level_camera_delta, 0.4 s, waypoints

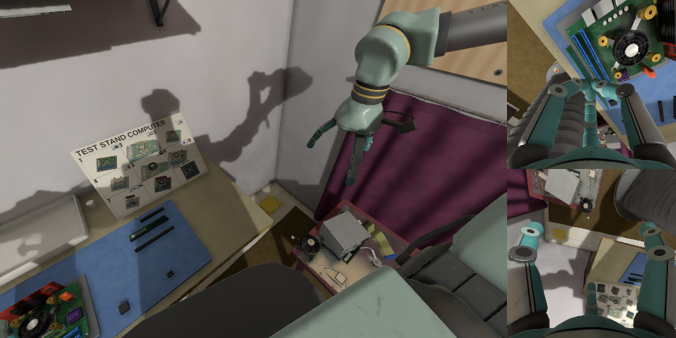R 220 330 375, 0 100 0, -90 0 -43, 142, tips 0 -82 147, 71 41 147, -71 41 147. L -476 564 17, 0 100 0, -66 0 75, 0, tips 0 7 146, 6 -5 145, -5 -5 146. Base. Camera 1476, 0 71 70, 100 0 0

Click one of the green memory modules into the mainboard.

R501501501 L497540495499501500532t500475483i472518475m528519472 B500500500
